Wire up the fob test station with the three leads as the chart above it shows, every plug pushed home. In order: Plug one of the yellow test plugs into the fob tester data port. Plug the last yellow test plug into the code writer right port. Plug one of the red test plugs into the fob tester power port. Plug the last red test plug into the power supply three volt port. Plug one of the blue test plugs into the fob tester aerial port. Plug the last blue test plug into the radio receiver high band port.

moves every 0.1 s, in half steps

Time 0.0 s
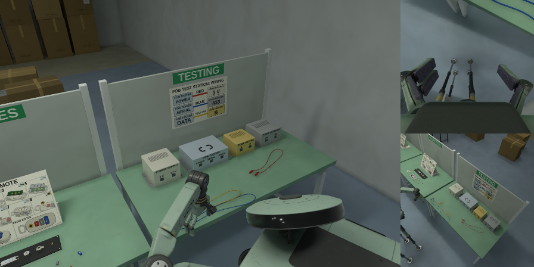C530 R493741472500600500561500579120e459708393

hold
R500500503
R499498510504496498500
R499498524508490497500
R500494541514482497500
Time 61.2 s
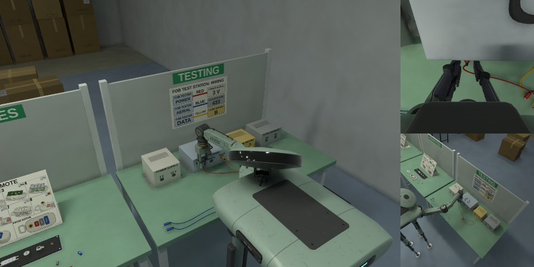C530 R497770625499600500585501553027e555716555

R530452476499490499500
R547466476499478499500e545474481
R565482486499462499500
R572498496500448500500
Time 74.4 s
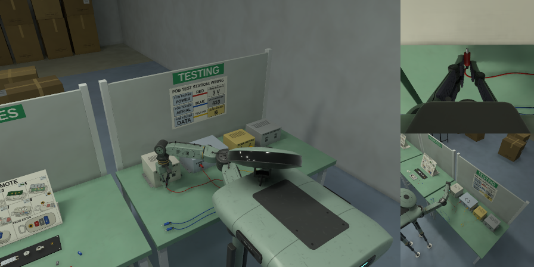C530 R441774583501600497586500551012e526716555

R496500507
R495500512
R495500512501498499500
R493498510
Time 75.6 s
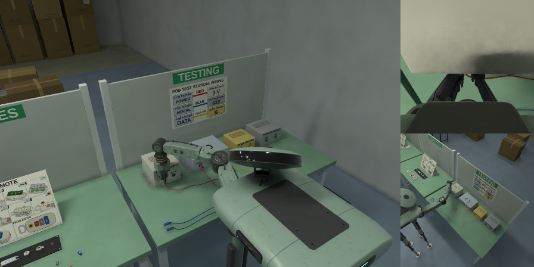C530 R438774588503600497586500552012e519718554

R493498513
R492500514501500501500
R492500517
R491500519
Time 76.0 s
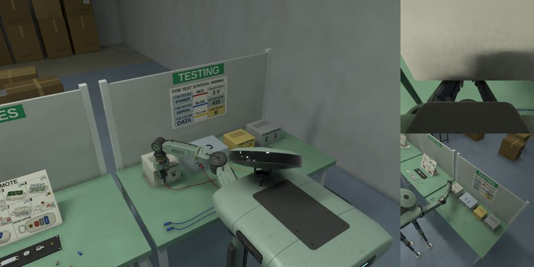C530 R437774590503600495585500552012e516719554

R491500519
R500502500501500501500
R500502500
R500500500501500501500
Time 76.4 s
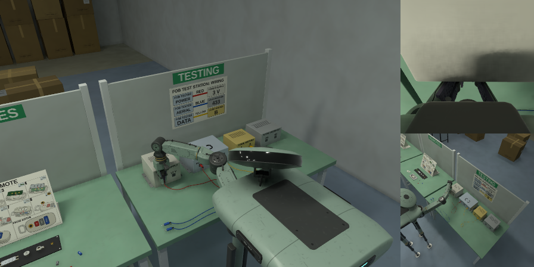C530 R437774590503600495585500552012e517719554

hold
hold
hold
R501500501504500501500
hold
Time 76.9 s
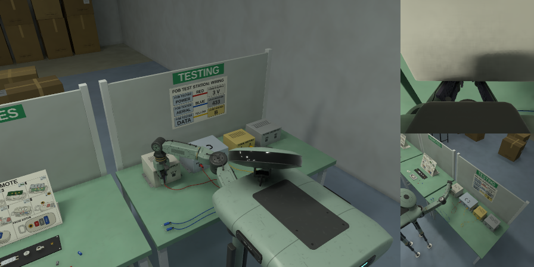C530 R437774590503600496585500552012e517719554

R501498501501502501500
R499498501
hold
hold
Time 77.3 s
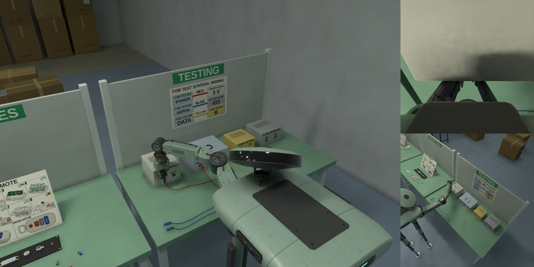C530 R437774590502600496586500552012e517719554

R501498501500500500515
hold
hold
hold
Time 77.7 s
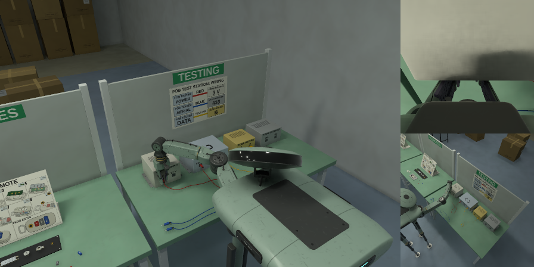C530 R437774590502600496585500552027e517719554

hold
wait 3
R499490499
R501478496
R507462487
